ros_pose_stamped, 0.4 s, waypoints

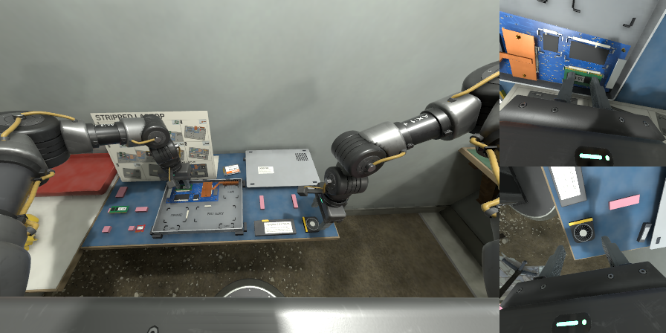R 373 -232 89, 1 0 -100, 100 5 1, 68. L 529 282 31, 0 0 -100, -4 100 0, 30. Base. Head 0 50. Camera 124 -1 644, 64 0 -77, 0 -100 0
right_pose: {position: {x: 0.3725, y: -0.2323, z: 0.0887}, orientation: {x: 0.690, y: 0.724, z: 0.003, w: 0.002}}
right_gripper: {position: 0.0685}
left_pose: {position: {x: 0.5294, y: 0.2819, z: 0.0308}, orientation: {x: -0.022, y: 1.000, z: 0.001, w: 0.002}}
left_gripper: {position: 0.0300}
base: {forward: 0.0000, left: 0.0000, turn_left: 0.000}
head: {pan: 0.002, tilt: 0.877}

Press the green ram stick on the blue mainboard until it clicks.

right_pose: {position: {x: 0.3743, y: -0.2318, z: 0.0885}, orientation: {x: 0.690, y: 0.724, z: 0.002, w: 0.002}}
left_pose: {position: {x: 0.5286, y: 0.2821, z: 0.0448}, orientation: {x: -0.021, y: 1.000, z: 0.000, w: -0.001}}
base: {forward: 0.0000, left: 0.0000, turn_left: -0.001}
head: {pan: 0.002, tilt: 0.876}
